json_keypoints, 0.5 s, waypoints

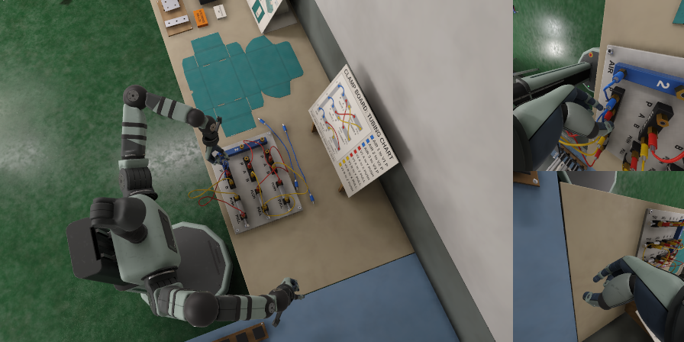R 496 -343 941, 64 -38 -67, -18 78 -60, 13, tips 13 22 105, 13 58 106, 5 36 62, -8 34 56. L 398 249 907, 51 -56 -66, 79 -1 61, 15, tips 13 -21 105, 12 -60 106, 6 -37 62, -8 -34 55. Base. Camera 385 -374 2408, 8 33 -94, 94 -33 -4
{"right": {"points": [419.7, -298.2, 1022.0, 498.9, -356.2, 951.0, 493.0, -330.7, 931.2], "thumb": [12.7, 21.7, 104.7], "index": [13.0, 57.6, 105.6], "middle": [5.4, 36.3, 62.3], "ring": [-8.1, 33.6, 55.7]}, "left": {"points": [337.3, 316.0, 985.8, 411.7, 249.2, 917.3, 384.4, 249.5, 896.0], "thumb": [12.6, -21.3, 104.6], "index": [12.3, -60.2, 105.9], "middle": [5.6, -37.0, 62.2], "ring": [-8.2, -33.9, 55.4]}, "base": [0.0, 0.0, 0.000]}

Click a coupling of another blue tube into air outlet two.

{"right": {"points": [419.9, -297.8, 1021.5, 499.1, -355.9, 950.5, 493.1, -330.2, 930.6], "thumb": [12.7, 21.9, 104.4], "index": [12.2, 57.6, 106.0], "middle": [5.4, 36.2, 61.5], "ring": [-8.1, 34.3, 56.0]}, "left": {"points": [346.5, 329.2, 1011.2, 420.1, 260.2, 944.1, 394.5, 261.8, 922.7], "thumb": [12.7, -21.4, 104.7], "index": [12.6, -57.1, 105.3], "middle": [5.6, -36.9, 62.2], "ring": [-8.2, -34.0, 54.9]}, "base": [-0.1, 0.0, 0.000]}
